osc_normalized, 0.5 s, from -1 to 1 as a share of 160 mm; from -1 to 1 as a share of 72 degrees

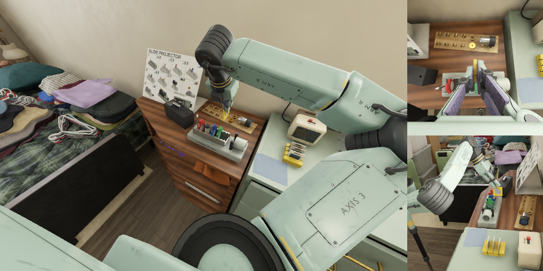R 684 97 1022, 49 -10 -86, -22 -97 -1, 6. Camera 231 27 1321, 65 24 -72, 34 -94 0

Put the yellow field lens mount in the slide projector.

[-0.270, -0.097, -0.250, 0.000, -0.001, 0.020, 0.99]
